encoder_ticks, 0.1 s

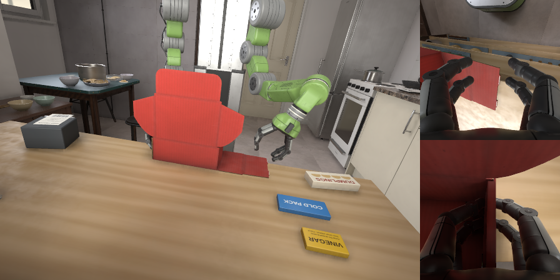R joints -24 -33 47 83 138 71 -87, 518 -98 778, 68 -7 -73, 5 -99 14, 3, tips 19 -12 145, 18 7 144, -18 3 144, -18 -16 142. L joints 29 -21 54 70 142 150 8, 403 270 782, 1 -43 -90, -2 90 -43, 56, tips 19 36 147, 18 -36 146, -18 -36 147, -18 36 146. Torso joints 667. Base. Camera 1121 181 1103, -91 -15 -40, -20 98 9
1780,1677,2580,2997,3614,2858,1056,3,19,-12,145,18,7,144,-18,3,144,-18,-16,142,2380,1809,2667,2843,3665,3758,2138,56,19,36,147,18,-36,146,-18,-36,147,-18,36,146,667,0,0,2048

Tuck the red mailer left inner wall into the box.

1765,1683,2556,2989,3580,2825,1110,0,19,14,129,18,-27,119,-18,-30,118,-18,10,129,2377,1808,2667,2846,3664,3757,2142,56,19,36,147,18,-36,147,-18,-36,147,-18,36,147,666,0,0,2048
